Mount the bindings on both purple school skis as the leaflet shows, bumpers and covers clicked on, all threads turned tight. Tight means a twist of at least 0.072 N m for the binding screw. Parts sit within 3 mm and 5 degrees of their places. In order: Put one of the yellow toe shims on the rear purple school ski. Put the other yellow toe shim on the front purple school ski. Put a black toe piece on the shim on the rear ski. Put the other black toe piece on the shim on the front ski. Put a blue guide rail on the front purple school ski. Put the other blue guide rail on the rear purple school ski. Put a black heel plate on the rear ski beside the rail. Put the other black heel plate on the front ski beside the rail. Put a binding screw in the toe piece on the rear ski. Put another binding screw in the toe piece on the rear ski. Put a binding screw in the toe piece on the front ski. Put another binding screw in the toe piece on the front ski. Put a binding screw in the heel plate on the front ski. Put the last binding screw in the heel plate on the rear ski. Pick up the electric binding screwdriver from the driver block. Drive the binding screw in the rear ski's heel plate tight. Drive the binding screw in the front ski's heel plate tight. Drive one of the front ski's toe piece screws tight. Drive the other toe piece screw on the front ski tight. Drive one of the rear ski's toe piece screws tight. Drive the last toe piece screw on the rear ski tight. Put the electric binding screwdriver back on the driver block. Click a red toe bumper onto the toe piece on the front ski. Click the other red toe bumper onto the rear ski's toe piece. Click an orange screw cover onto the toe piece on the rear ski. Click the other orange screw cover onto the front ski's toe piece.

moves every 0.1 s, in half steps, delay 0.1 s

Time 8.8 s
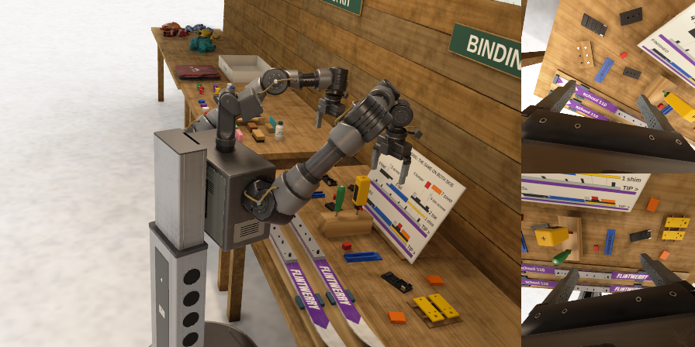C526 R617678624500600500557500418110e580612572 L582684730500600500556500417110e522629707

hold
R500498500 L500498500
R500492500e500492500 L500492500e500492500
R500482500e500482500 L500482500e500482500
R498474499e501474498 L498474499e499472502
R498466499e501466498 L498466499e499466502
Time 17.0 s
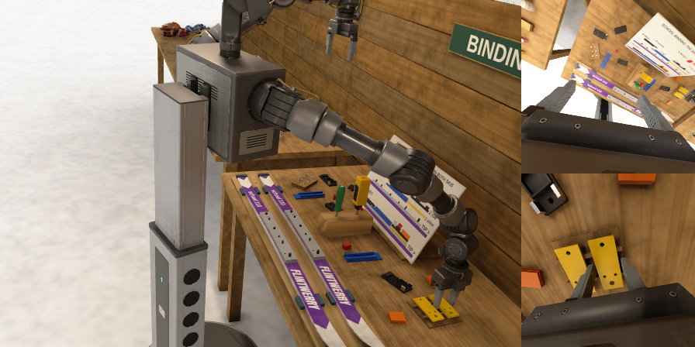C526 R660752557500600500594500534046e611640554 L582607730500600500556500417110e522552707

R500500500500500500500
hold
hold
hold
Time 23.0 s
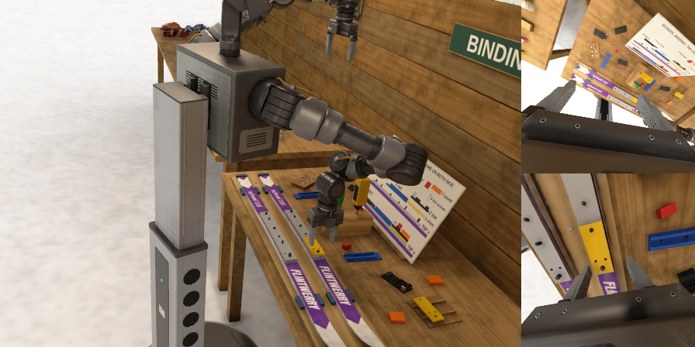C526 R573736606500600500596500528062e613639563 L582607730500600500556500417110e522551708

R603492419e478444368
R604496422500498500500
R605496425
R605500425500498500500
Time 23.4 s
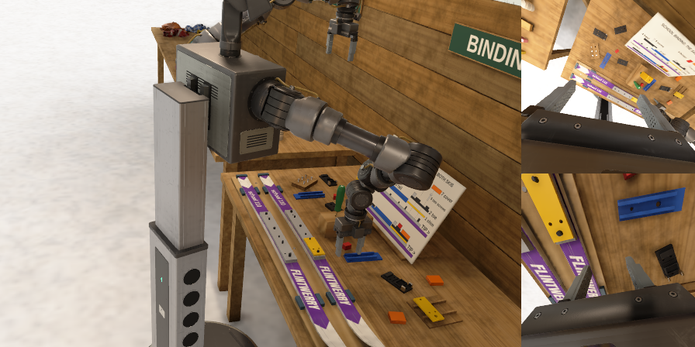C526 R592735591500600500596500529062e610631543 L582607730500600500556500417110e522552707

R607502424500498500500
R609504425500496500500
R609506425e487482474
R607508428e496488491 L500500500
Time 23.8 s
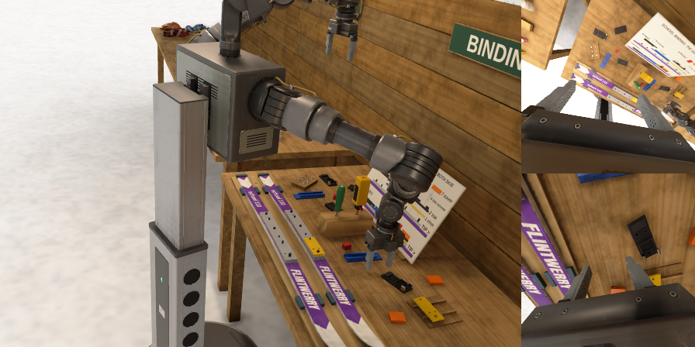C526 R616736574499600500595501531062e603625529 L582607730500600500556500417110e522552708

R605512432499496497500
R600514436
R592518443500496500500
R570518456500498500500
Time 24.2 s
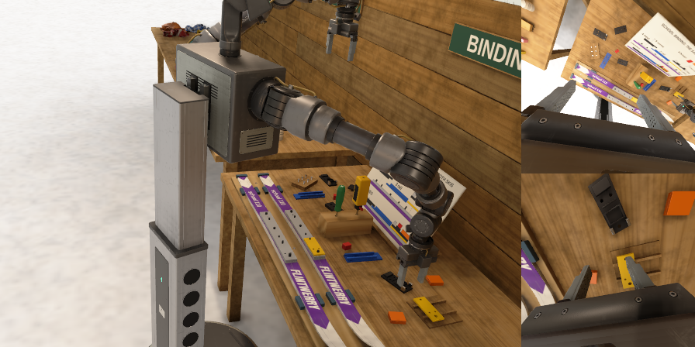C526 R637738560500600500594500533062e605626531 L582607730500600500556500417110e522552708

R544518473
R522512487
hold
hold
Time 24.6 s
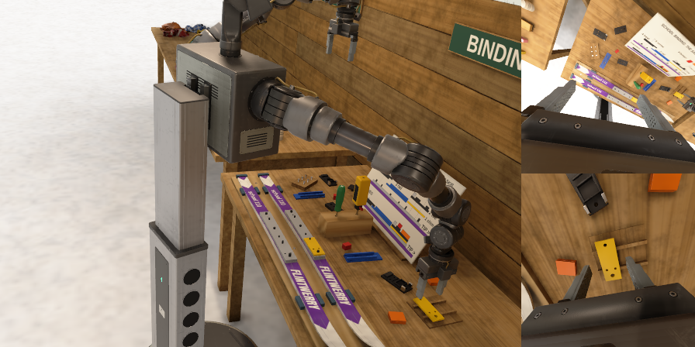C526 R646741555500600500594500534062e606628535 L582607730500600500556500417110e522552708

hold
hold
R498524499
R498546499
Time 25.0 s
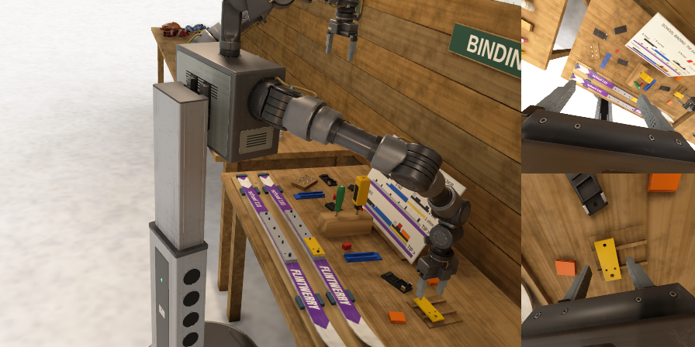C526 R646741555500600500594500534062e606629535 L582607730500600500556500417110e522551708

R497554501
R499544502
R499526502
hold
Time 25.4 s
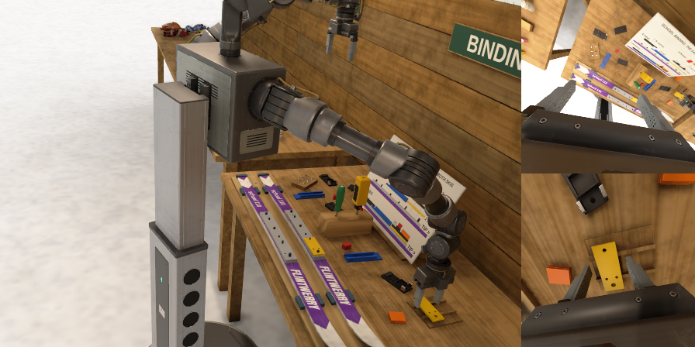C526 R645752555500600500594500534062e607636539 L582607730500600500556500417110e522552708

hold
R498498499500500500470
hold
R500500500
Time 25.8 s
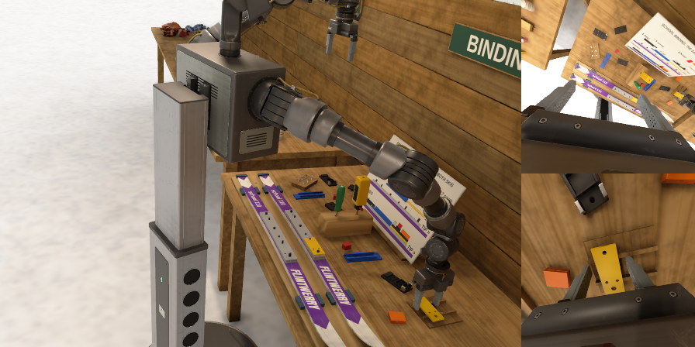C526 R645752555500600500594500533062e607636539 L582607730500600500556500417110e522552708

hold
hold
hold
hold
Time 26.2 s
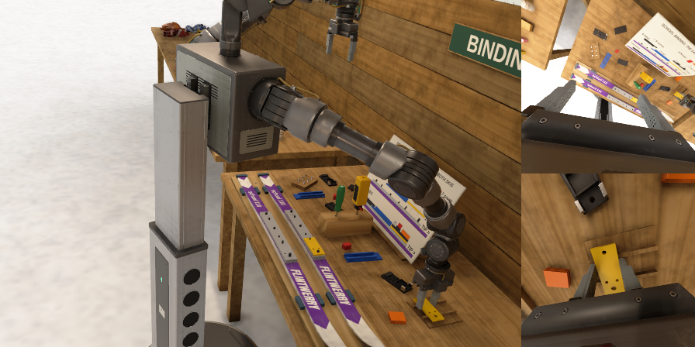C526 R645752555500600500594500533039e607636539 L582607730500600500556500417110e522552708

R500500500500500500492
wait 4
R497486501
R491472504
R469466517e496466475
R441470530
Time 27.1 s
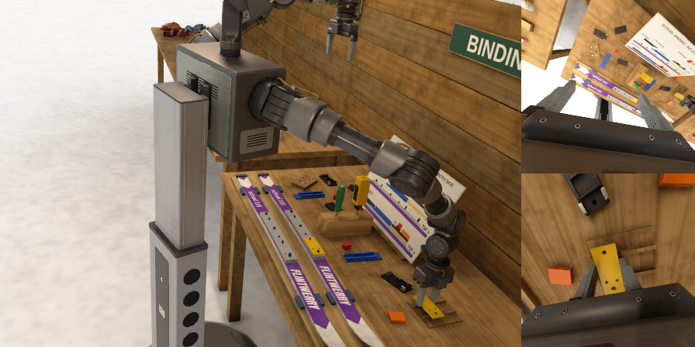C526 R643748556500600500594500533039e606632536 L582607730500600500556500417110e522552708

R410474547500502500500
R389478555
R376480561
R374482565
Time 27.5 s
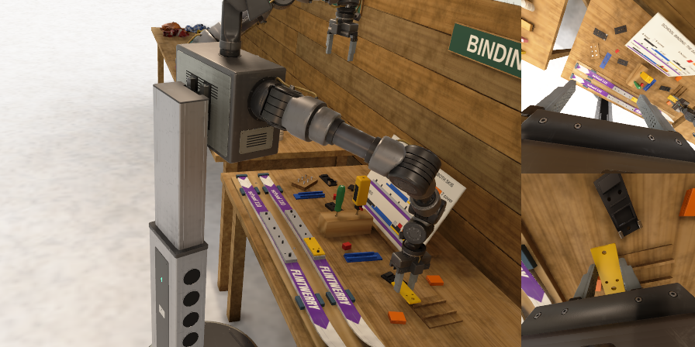C526 R622743566501600500595499532039e603628529 L582607730500600500556500417110e522552707

R375484563500502500500e503504506
R374486565
R373486567499502502500
R374486565501502503500
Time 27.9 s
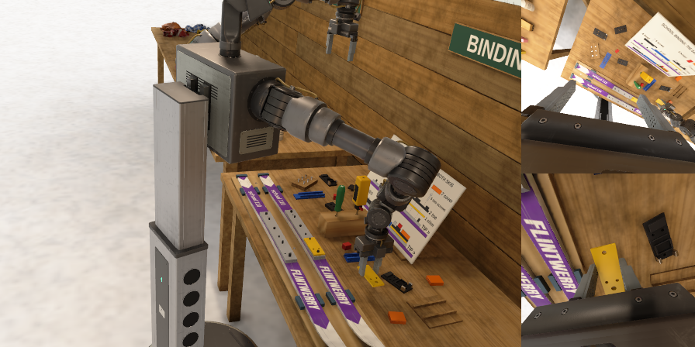C526 R597740579501600500595499531039e604630532 L582607730500600500556500417110e522552707

R374486565
R375488563500502500500e532548600
R376490564499502502500e533556638
R378490565499502502500e526564673
